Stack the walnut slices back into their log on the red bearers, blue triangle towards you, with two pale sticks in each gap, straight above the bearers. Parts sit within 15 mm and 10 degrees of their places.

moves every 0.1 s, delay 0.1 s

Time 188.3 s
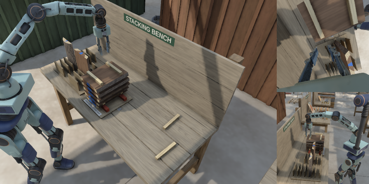C543 R436707574500600500418500442044e360622532

B451495534
B459497529
B471498521
B483499512
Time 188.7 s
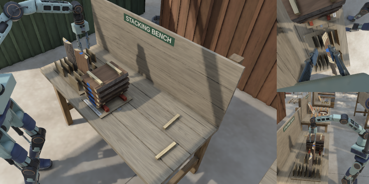C543 R402706584501600500425501434044e331622535

hold
hold
hold
hold
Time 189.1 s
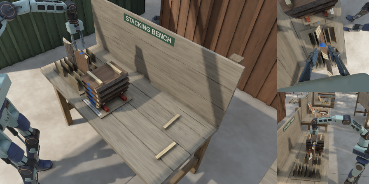C543 R396707586500600500426500433044e325622535

hold
hold
hold
R502511498
